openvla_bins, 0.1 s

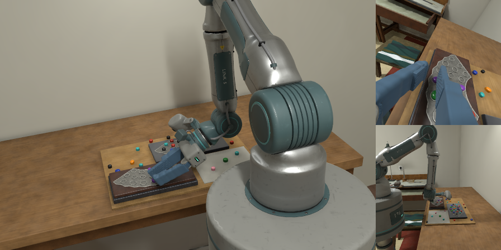R -94 137 1233, -80 59 5, -30 -48 82, 21. Base. Camera 755, -8 -88 -47

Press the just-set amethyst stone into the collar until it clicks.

127 120 127 128 128 128 49 128 128 128
